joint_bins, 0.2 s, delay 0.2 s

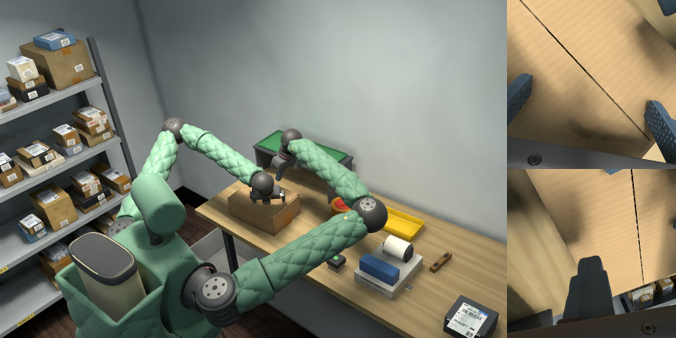R joints 102 29 -88 99 -66 80 -14, 730 57 170, -13 33 -94, -98 7 16, 0. L joints 111 28 -101 126 77 -102 131, 638 41 120, 47 34 -81, 59 -81 0, 110. Torso joints 464. Base. Camera -503 -1060 1305, 59 60 -54, 65 -75 -12

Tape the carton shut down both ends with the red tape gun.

132 141 124 143 114 115 155 1 128 128 128 128 128 128 128 255 128 128 128 128
